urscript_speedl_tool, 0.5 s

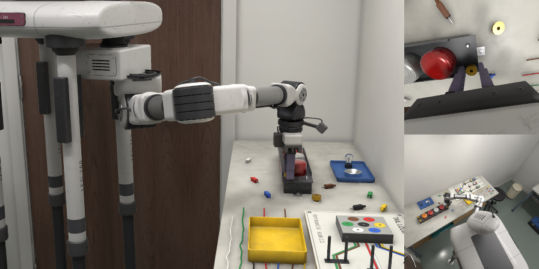R 241 473 1479, 0 100 -1, 0 -1 -100, 30. Base. Camera 1389, 0 24 97, 100 0 0

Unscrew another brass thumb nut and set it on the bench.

speedl(in_tool([0.001, -0.001, -0.001, 0.01, 0.00, 2.24]), a=5)
rq_move(185)
set_base([0.000, 0.000, 0.000])
